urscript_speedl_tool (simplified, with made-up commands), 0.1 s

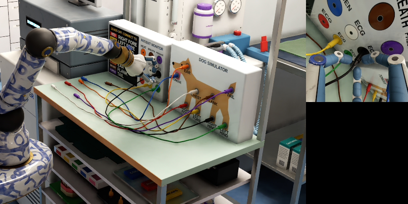R 35 725 1915, 65 58 50, 76 -40 -51, 23, tips 0 -20 133, 17 9 132, -17 10 133. Base. Camera 842, 2 40 92, 100 -5 0

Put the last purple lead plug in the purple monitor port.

speedl(in_tool([-0.004, -0.003, -0.035, 0.00, 0.00, 0.00]), a=5)
rq_move(215)
set_thumb([0.000, 0.000, 0.000])
set_index([0.000, 0.000, 0.000])
set_middle([0.000, 0.000, 0.000])
set_base([0.000, 0.000, 0.00])
